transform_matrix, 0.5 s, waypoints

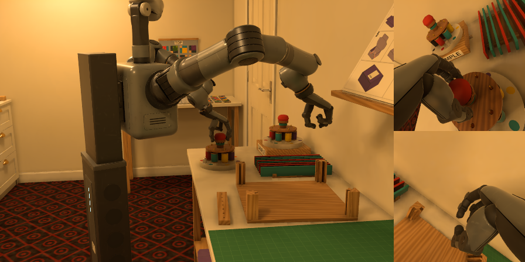R 568 -332 245, 0 0 -100, 94 -35 0, 5, tips 17 31 108, 25 61 109, 6 44 75, -13 41 66. L 452 160 123, -1 0 -100, -100 1 1, 54, tips 16 -11 123, 27 -82 125, 6 -81 124, -13 -41 60. Base. Camera -429 -1401 560, 43 88 -22, 90 -45 -2
right matrix: 0.346 0.938 -0.002 0.568 0.938 -0.346 -0.001 -0.332 -0.002 -0.001 -1.000 0.245; gripper: 0.005; thumb: 0.017 0.031 0.108; index: 0.025 0.061 0.109; middle: 0.006 0.044 0.075; ring: -0.013 0.041 0.066
left matrix: -0.007 -1.000 -0.011 0.452 -1.000 0.007 -0.003 0.160 0.003 0.011 -1.000 0.123; gripper: 0.054; thumb: 0.016 -0.011 0.123; index: 0.027 -0.082 0.125; middle: 0.006 -0.081 0.124; ring: -0.013 -0.041 0.060
base: 0.000 0.000 0.000

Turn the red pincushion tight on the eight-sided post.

right matrix: 0.346 0.938 -0.002 0.569 0.938 -0.346 0.000 -0.332 -0.001 -0.002 -1.000 0.244
left matrix: 0.910 -0.415 -0.006 0.453 -0.415 -0.910 -0.001 0.159 -0.005 0.004 -1.000 0.123; gripper: 0.056; thumb: 0.017 -0.010 0.123; index: 0.026 -0.083 0.124; middle: 0.006 -0.082 0.124; ring: -0.013 -0.040 0.066
